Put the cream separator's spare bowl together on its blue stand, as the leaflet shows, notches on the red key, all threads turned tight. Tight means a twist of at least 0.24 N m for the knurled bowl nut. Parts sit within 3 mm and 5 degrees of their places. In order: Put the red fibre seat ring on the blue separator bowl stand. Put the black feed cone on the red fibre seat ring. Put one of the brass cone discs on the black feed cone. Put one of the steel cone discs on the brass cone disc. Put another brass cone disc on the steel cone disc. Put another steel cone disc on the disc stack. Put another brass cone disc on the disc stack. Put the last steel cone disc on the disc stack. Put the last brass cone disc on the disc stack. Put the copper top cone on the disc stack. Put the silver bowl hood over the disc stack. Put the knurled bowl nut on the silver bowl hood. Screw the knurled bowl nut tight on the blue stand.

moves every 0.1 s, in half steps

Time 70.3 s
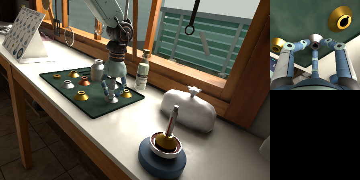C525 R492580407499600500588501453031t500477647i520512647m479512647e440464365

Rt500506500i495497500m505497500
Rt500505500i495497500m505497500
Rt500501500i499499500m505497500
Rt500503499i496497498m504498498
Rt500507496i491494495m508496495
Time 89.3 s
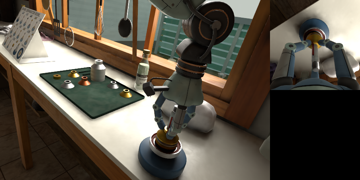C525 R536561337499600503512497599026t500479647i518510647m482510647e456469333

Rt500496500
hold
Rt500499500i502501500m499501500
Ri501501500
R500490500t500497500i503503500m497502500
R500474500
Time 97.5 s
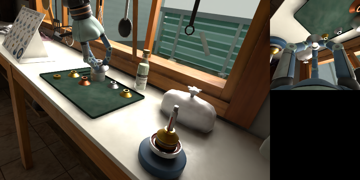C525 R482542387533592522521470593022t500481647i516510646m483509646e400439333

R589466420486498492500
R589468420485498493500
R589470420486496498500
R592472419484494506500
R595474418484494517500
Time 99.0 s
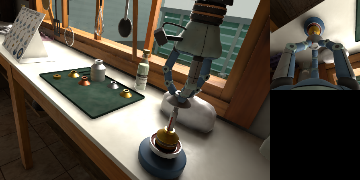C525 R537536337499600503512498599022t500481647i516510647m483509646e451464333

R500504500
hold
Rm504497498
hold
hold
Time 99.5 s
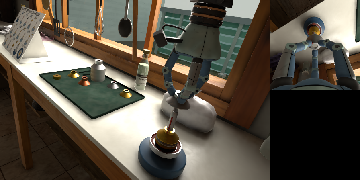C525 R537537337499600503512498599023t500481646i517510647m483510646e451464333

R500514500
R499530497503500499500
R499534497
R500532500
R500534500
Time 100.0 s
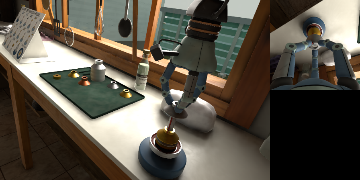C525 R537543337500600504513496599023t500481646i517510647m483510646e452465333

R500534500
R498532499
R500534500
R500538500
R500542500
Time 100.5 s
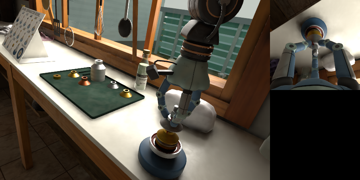C525 R537553337500600504512496599023t500481646i517510647m483510646e454467333

R500534500
R500524500
R500512500
R500506500
hold
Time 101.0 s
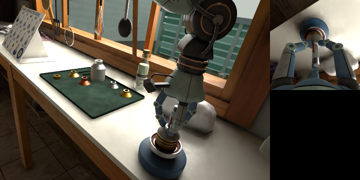C525 R537559337500600504512496599023t500481646i517510647m483510646e456468333

hold
Rt500503499i496498498m503498498
Rt500501500i499499500m501499500
R500500500t500499500i501501500m499501500
Rt500497500i503502500m497502500
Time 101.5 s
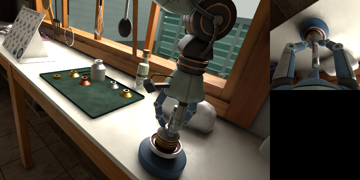C525 R537559337500600504512496599024t500480647i517510647m483510646e456468333

Rt500496500i503502500m497502500
hold
Ri502501500
hold
R500498500t500497500i504502500m496502500
R500484500i503502500
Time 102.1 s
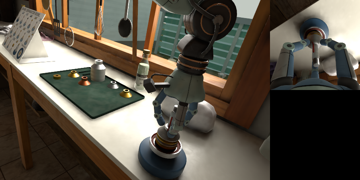C525 R537559337500600504512496599035t500474647i522513647m478513646e455468333

R500464500t500497500
R500438500
R499416502
R499408506499498497500
R494416517500496496500
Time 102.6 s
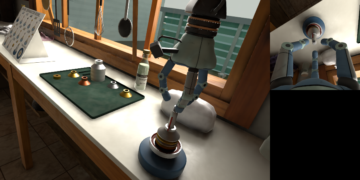C525 R536539338501600503511496599039t500472647i524514647m476514647e451464333

R485446544501496489500
R474484572502496481500
R464508598503494470500
R460520612505492465500
R457526614508490464500
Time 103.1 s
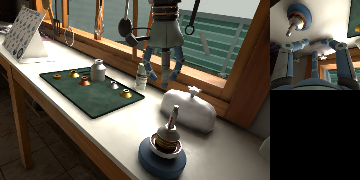C525 R528537362525597507504492600039t500472647i524514647m476514647e435452339

R457530614511490466500
R458532615513490477500
R462532612510490492500
R466538614503490508500
R466542612496490523500
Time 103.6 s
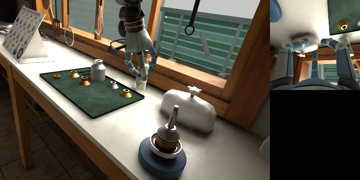C525 R519546390535592516495485599039t500472647i524514647m476514647e428449346

R467548610490490531500
R469554607484490535500
R470562599482492534500
R474566585485492528500
R481566562489494519500
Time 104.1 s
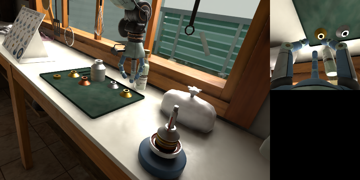C525 R509563419504600503489498599039t500472647i524514647m476514647e443467366

R486562540492496512500
R494546519
R499532506
R500518500500500500500
R500510500
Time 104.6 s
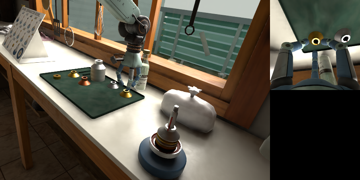C525 R508573423500600500488500599039t500472647i524514647m476514647e447475373

hold
hold
hold
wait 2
R497514501501498498500
R497526503503496499500
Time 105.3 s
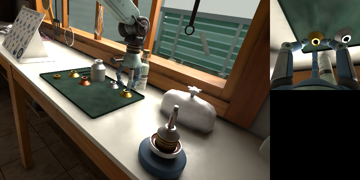C525 R507574423501600500487500599039t500472647i524514647m476514647e447475373

R497530503
R500526500
R500516500
hold
hold
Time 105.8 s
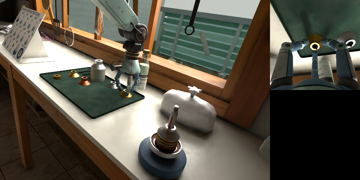C525 R507580424500600501486499599039t500472647i524514647m476514647e448477374

Rt500506500i495497500m504498500
hold
Rt500506500i495497500m504498500
Rt500506500i495497500m504498500
Rt500505500i495497500m504498500
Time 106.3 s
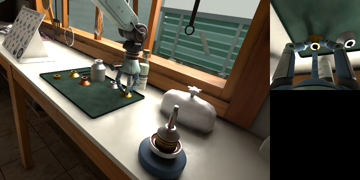C525 R507580424500600501486499599025t500481647i518510647m481511647e448477374

Rt500506500i495497500m504498500
Rt500502499i498498499m501499500
Rt500505497i494496496m505497497
Rt500506497i491494495m508495496
R500500500i492495496m507496496
R500498500t500504498i494496498m505498498
R500494500
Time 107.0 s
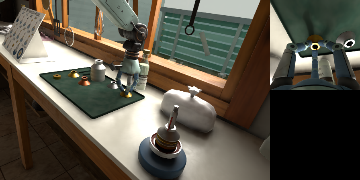C525 R507579424500600501486499599023t500482647i516510647m482510646e448477374

R500488500
R500480500
R500476500
R500476500
R500478500
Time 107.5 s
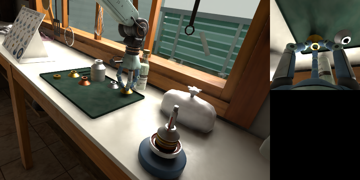C525 R507574424501600501486499599023t500482647i516510647m482510646e447475373

hold
R502496501
hold
hold
R500484500500502500500
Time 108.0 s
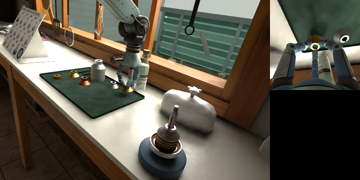C525 R507573424500600501486499599023t500482647i516510647m482510646e447474373

R502466496501508498500
R505452485502522495500
R509448471506536492500
R511452461510548492500
R514460456513556491500
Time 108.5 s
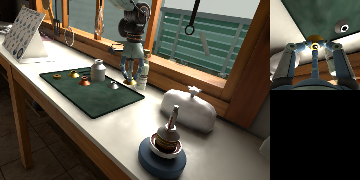C525 R509561418507600505512494599023t500482647i516510647m482510646e442466366

R513466453514558489500
R514468454514556489500t500505498i493496496m506496497
R514470454516556490500i492496496
R515472452518556490500t500506498m507496497
R513472451519556491500
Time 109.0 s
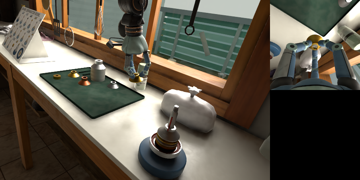C525 R513552405521597513560477577022t500482647i516510647m482510646e434455355

R513472451520556489500
R516472450521556492500i493495496
R516474450522556495500
R516476450521556497500
R517476448521558498500
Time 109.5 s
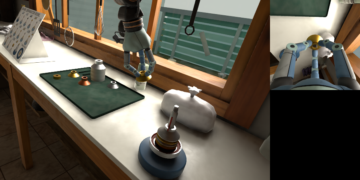C525 R518545392536592517587461529022t500482647i516510647m482510646e427449346

R517476448521556503500
R517476448519556506500
R518478447517558510500t500505498i494496497m506497498
R520478447515556511500t500504498i495497497m505498498
R520480447513556515500
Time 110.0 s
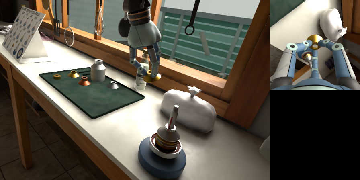C525 R523538377538592513590467472022t500482647i516510647m482510646e425447342

R520482447512556517500i495496498
R520482447510558518500m505497498
R520482447507558519500t500505498i493496497m506497497
R521486450507556519500m506496497
R521486448505556518500t500506498i492496496m507496497
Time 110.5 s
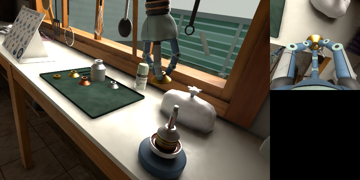C525 R528534362526596505566486426022t500482647i516510647m482510646e431450340

R520486447502558519500
R519488449502556519500
R519490449501556516500i493495497
R519490449500554513500
R518490451499550511500
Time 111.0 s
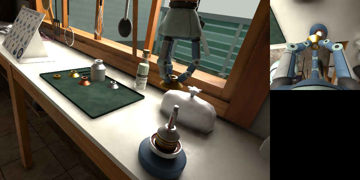C525 R533530348511599498520496402022t500482647i516510647m482510646e442456338

R519496454500546509500
R516510459499538506500
R512524464499528506500
R505530478498516504500
R503528493t500504499i495496498m505497498
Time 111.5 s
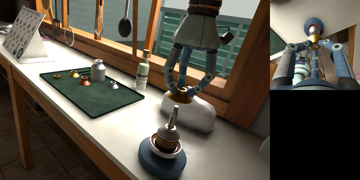C525 R537534338503600495488496401022t500482647i516510647m482510646e449462335

R500516500500502500500
R500508500t500504498
Ri495497497
R500502500
hold
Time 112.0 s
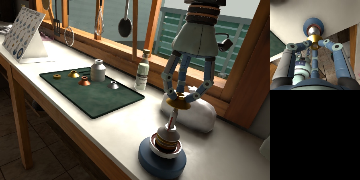C525 R537537337503600495487496401022t500482647i516510647m482510646e450463335

hold
R500514500501500498500
R501528498503500497500
R501532498
R500530500
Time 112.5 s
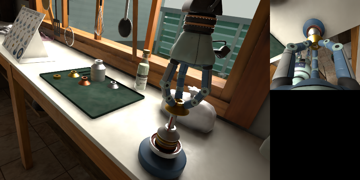C525 R537541337504600497487497401023t500482647i516510647m482510646e450463334

R499530502
R499532502
R500532500
R500530500
R500534500
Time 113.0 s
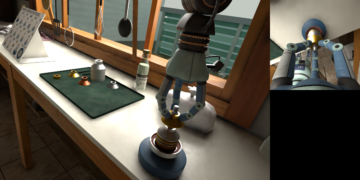C525 R537550337504600497487497401023t500482647i516510646m482510646e452464335

R502536501
R502530501
R500520500
R500512500i495496498m507497497
Ri496496498m506497497
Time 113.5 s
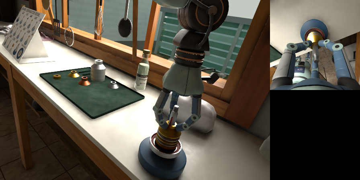C525 R537557337504600497487497401023t500482646i516510646m482511647e453466335

R502502501
hold
Ri495496498
Rt500504498m507496497
Rm506497498
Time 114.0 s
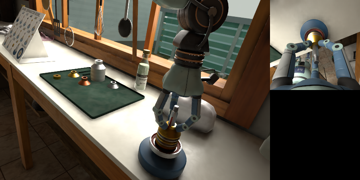C525 R537557337504600497487497401023t500482646i516510647m482511646e453466335

Rt500502499i498498499m503499499
Rt500499500i501500500m499500500
Rt500497500i503502500m497501500
Rt500495500i504502500m496502500
hold
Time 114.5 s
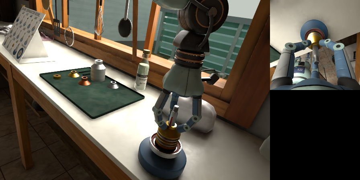C525 R537557338504600497487497401030t500478646i519512647m478512646e454466335

Rt500497500m499501500
Rt500498500m501499500
Rt500496500i504502500m499501500
R500486500
R500468500
R500440500t500499500
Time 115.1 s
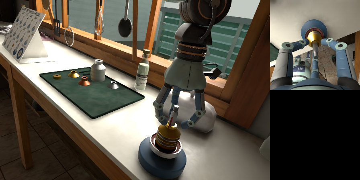C525 R537552337504600497487497401038t500473646i524514647m477514646e453465335

R499418502
R493418516501498498500
R481436537501496494500
R466468570503492484500
R451502598507488475500
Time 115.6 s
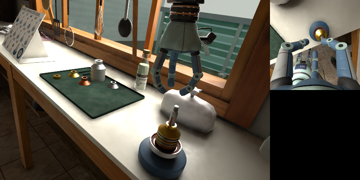C525 R532537349513599499492500400039t500473646i524514647m477514646e443457337

R445532607512486468500
R446552603514486465500
R449566598514486469500
R452572597513486477500
R454578596508484486500
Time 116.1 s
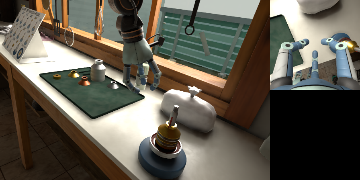C525 R518553377538591513507512401039t500473646i524514647m477514646e427448342

R456580592506484496500
R456582592504486500500
R456582592504486502500
R456576592501484507500
R458566593499486513500
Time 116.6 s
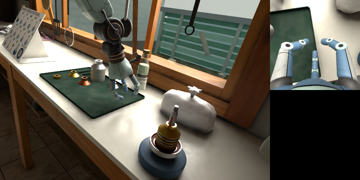C525 R507573400535592520519514403039t500473646i524514647m477514646e434455354

R458534597496486518500
R458498606494486519500
R460474607492486518500
R461466605491488516500
R466472594492492512500
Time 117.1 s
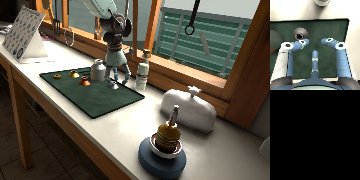C525 R494572431516597515530510405039t500473646i524514647m477514646e435462368

R472482580497494507500
R482498553498496504500
R490512526
R495516511
R498508505
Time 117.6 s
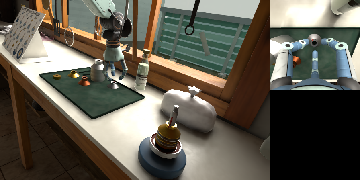C525 R490573441514598514531509405039t500473646i524514647m477514646e435467375

R499504502
hold
hold
hold
hold
R500506500498500504500
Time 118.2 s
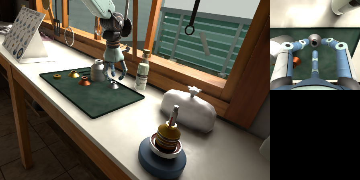C525 R490573442513598514531509406039t500473646i524514647m477514646e435467376

R499514502495498506500
R501520503491498509500
R499524502489498510500
R500524500
R500520500
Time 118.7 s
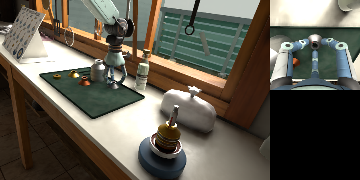C525 R490579442506599508532505406039t500473646i524514647m477514646e439473380

R501510498500500500500
R498504499
R500502500
Rt500504500i495497500m504498500
R500500500
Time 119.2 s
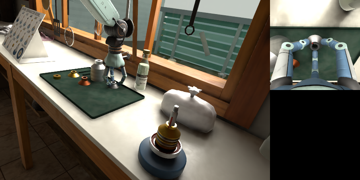C525 R490580442506600508532505406035t500475646i522513647m478513646e439473380

Rt500504500i495497500m504498500
Rt500504500i495497500m504497500
Rt500504500i495497500m504497500
Rt500504500i495497500m501499500
Rt500502499i496498498m503499498
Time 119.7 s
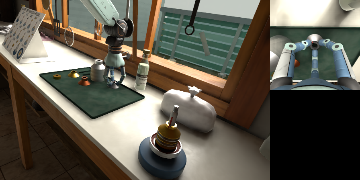C525 R490580442506600508532505406026t500479647i517510648m481511647e439473380

Rt500505498i493496496m507496497
Rt500504498
R500500500t500503498i495497497m505498498
R500498500m505498498
R500494500t500504498i494497497
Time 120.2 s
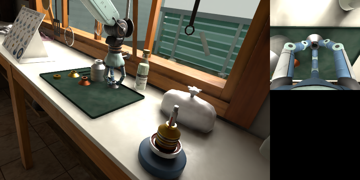C525 R490579442506600507532505406024t500479646i517510646m483510646e439473380

R500488500503500499500
R500480500507500494500t500503499i496497498m502499499
R500476500511500490500
R498476499511500490500i496496498
R498478499508500493500
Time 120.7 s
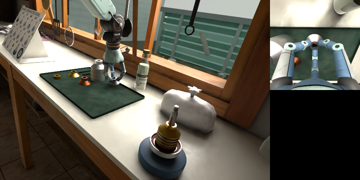C525 R490574442513598515533510406023t500479646i516510646m483510646e436468376

R500486500
hold
hold
hold
R504490491
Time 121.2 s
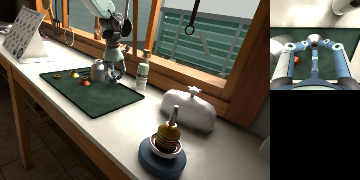C525 R490572441513598516533510406023t500479646i516510646m483510646e435466375

R509484476501496498500
R518494451501484494500
R527510427501472489500
R531522417499460484500
R530528419494450480500
